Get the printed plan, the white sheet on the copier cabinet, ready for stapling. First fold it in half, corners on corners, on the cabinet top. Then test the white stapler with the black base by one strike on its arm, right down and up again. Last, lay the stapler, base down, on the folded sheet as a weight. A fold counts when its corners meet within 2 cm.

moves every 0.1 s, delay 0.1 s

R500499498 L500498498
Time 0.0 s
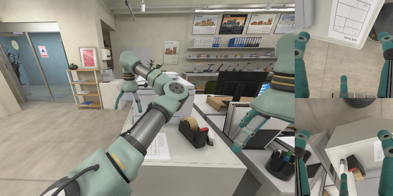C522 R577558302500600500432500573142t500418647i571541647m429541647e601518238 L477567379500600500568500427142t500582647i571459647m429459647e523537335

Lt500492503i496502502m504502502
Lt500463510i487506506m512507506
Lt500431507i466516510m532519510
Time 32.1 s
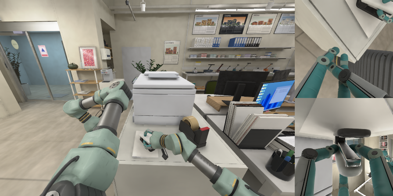C522 R500618367444551565418457463024t500479646i517509646m483509645e573595271 L441613367561579501578439487026t500466630i513487655m490495654e469541357

R502505494
R502505494
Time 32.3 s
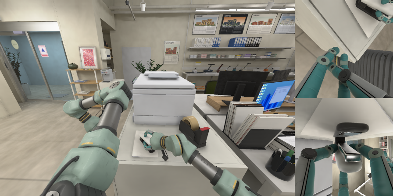C522 R500619367444551565418457463027t500477646i519509646m482509645e573596271 L441613367561579501578439487026t500466630i513487655m490495654e469541357

R502505494t500502499i498500499
Rm501500500
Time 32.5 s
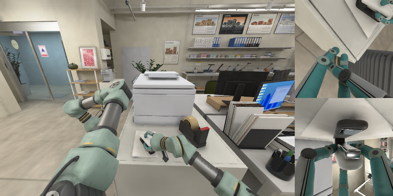C522 R500620366443551565418457463027t500477646i519509646m482509645e574597270 L441613367561579501578439487026t500466630i513487655m490495654e469541357

Rt500503499i497500499
hold
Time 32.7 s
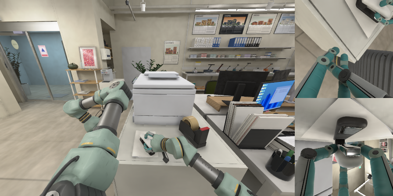C522 R501621366444551565418457463027t500477646i519509646m482509645e574598270 L441613367561579501578439487026t500466630i513487655m490495654e469541357

Ri496500499
Rt500503499m501499500
Rt500498499i500501499m497501500
R500497498t500491499i507506499m491505500
R500496498t500495500i504504500m494504501
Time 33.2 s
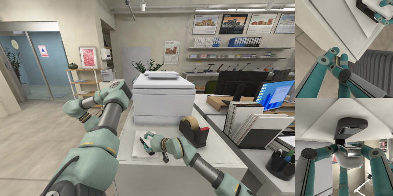C522 R501621366444551565418457463027t500477646i519510646m481510646e574598270 L441613367561579501578439487026t500466630i513487655m490495654e469541357

Rt500488501i511508501m489507501
R500497498t500487501i513508501m488508501
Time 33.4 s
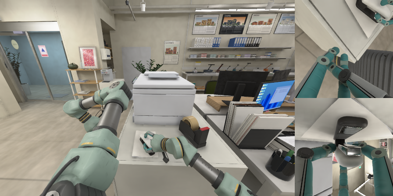C522 R501621366444551565418457463038t500472645i522513645m476513646e574598270 L441613367561579501578439487026t500466630i513487655m490495654e469541357

hold
hold
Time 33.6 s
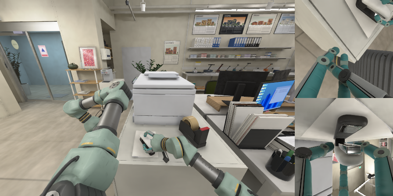C522 R501621366444551565418457463051t500465646i528517646m471516647e574597270 L441613368561579501578439487026t500466630i513487655m490495654e469541357

Ri503501500
R500496498t500496500i504502500m496502500
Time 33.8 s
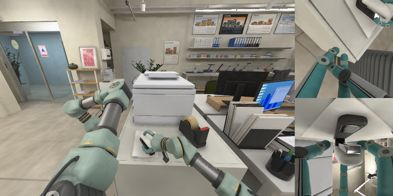C522 R501621366444551565418457463064t500459646i534520646m465520647e574597270 L441613368561579501578439487026t500466630i513487655m490495654e469541357

R502487495i504502500m496502500
R504477492
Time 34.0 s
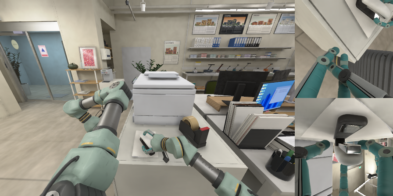C522 R501621366444551565418457463067t500458646i536521646m464521647e574597270 L441613368561579501578439487026t500466630i513487655m490495654e469541357

R507469488e515481500
R511466486t500496500i504502500m497502500
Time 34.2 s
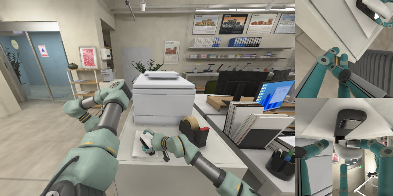C522 R501618365444551565418457463072t500456646i538522646m462522647e576596270 L441613367561579501578439487026t500466630i513487655m490495654e469541357

R520467480t500494500i505503500m495503500
R529468475
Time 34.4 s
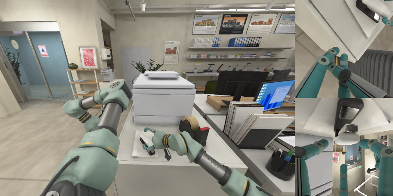C522 R503612363444551565418457463074t500455646i539523646m461522647e579592270 L441613367561579501578439487026t500466630i513487655m490495654e469541357

R539471469
R545472465
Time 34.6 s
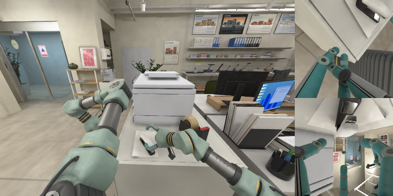C522 R507607359444551565418457463082t500451646i542524646m458524647e585589268 L441613367562579501578439487026t500466630i513487655m490495654e469541357

R548473463
R548473464
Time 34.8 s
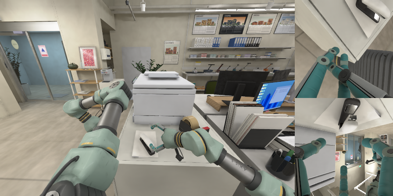C522 R514602354444551565418457463084t500450646i543525646m457525647e592587263 L441613368562579501578439487026t500466630i513487655m490495654e469541357

R543476467e537486470
R535480473
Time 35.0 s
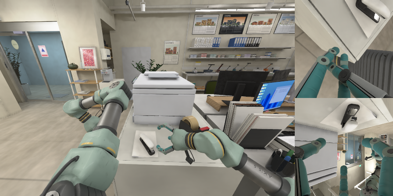C522 R523597348444551565418457463084t500450646i543525646m457525647e600585258 L441613368561579501578439487026t500466630i513487655m490495654e469541357

R522487482
hold
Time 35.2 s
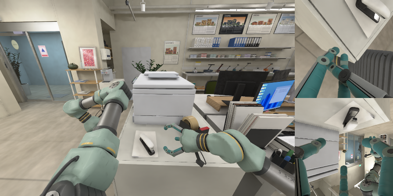C522 R530594343444551565418457463084t500450646i543525646m457525647e606583252 L441613368562579501578439487026t500466630i513487655m490495654e469541357

hold
hold
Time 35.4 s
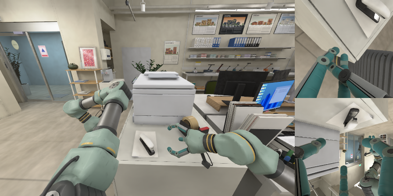C522 R532593341444551565418457463084t500450646i543525646m457525647e608582250 L440613368561579501578439487026t500466630i513487655m490495654e468541357

hold
hold
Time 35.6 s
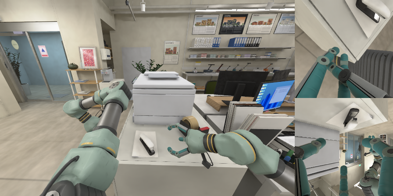C522 R532593341444551565418457463084t500450646i543525646m457525647e608582250 L441613368562579501578439487026t500466630i513487655m490495654e469541357

hold
hold
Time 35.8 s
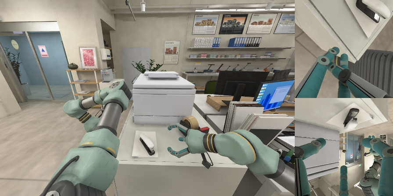C522 R532593341444551565418457463084t500450646i543525646m457525647e608582250 L441613368562579501578439487026t500466630i513487655m490495654e469541357

hold
hold
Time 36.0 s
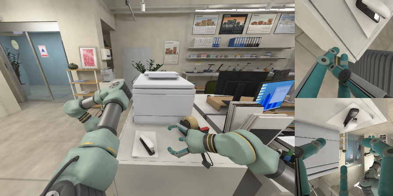C522 R532593341444551565418457463084t500450646i543525646m457525647e608582250 L441613368561579501578439487026t500466630i513487655m490495654e469541357

hold
R500498498
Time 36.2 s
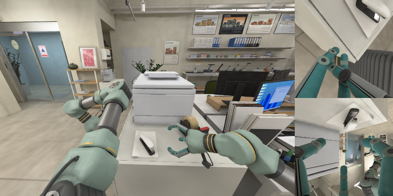C522 R532593341444551565418457463084t500450646i543525646m457525647e608582250 L441613368561579501578439487026t500466630i513487655m490495654e469541357

hold
hold
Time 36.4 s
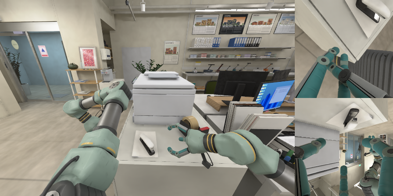C522 R532593341444551565418457463084t500450646i543525646m457525647e608582250 L441613368561579501578439487026t500466630i513487655m490495654e469541357

done
